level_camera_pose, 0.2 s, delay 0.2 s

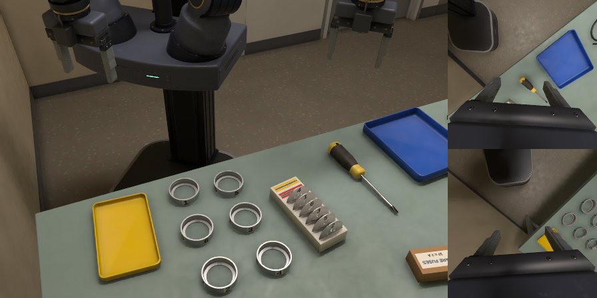R -271 448 729, 2 100 2, 93 -1 -37, 93. L 275 459 795, -1 100 0, 93 1 -36, 89. Camera 1491, 0 67 74, 100 1 0
R432612432502600502593499463093 L569615449499600500593501464089

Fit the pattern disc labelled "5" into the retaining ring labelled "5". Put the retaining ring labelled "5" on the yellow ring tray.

R444620428516598506581490442088 L565620435496600496588501452030
